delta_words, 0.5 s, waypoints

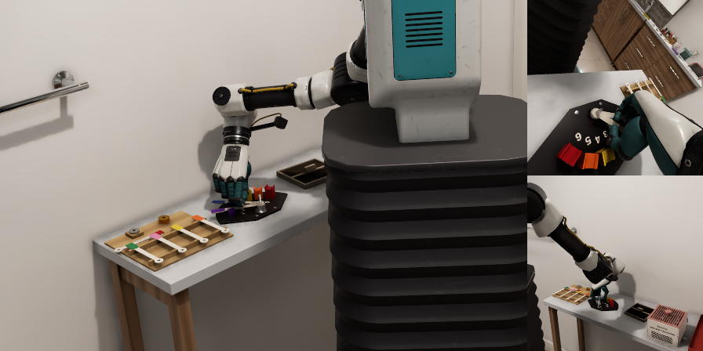R -123 822 1825, -1 100 0, -22 0 -97, 1, tips 18 34 107, 19 56 108, 7 44 68, -10 41 61, -21 40 55. Base. Camera 840, -3 38 92, 100 9 0

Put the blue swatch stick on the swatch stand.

R up 1 open 7t500495500i500504500m500500500r500500500l500500500 B500500500
